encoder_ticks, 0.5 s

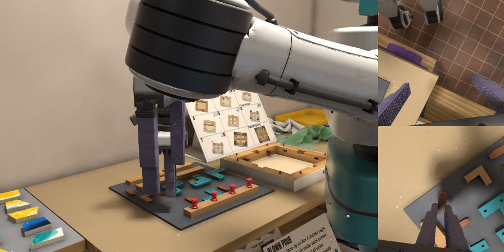R joints 83 35 -91 89 -95 85 44, 504 -170 66, 0 0 -100, 18 -98 0, 15. L joints 108 40 -89 109 107 -97 71, 405 151 241, 0 0 -100, 0 100 0, 128. Torso joints 355. Base. Camera 206 727 458, 26 -94 -23, -97 -26 -2
2998,2446,1017,3063,963,3020,2550,15,3277,2502,1033,3292,3268,945,2851,128,355,0,0,2048

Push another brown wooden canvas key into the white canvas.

3004,2569,1027,3179,993,3034,2337,0,3277,2503,1033,3293,3268,945,2851,128,355,0,0,2048
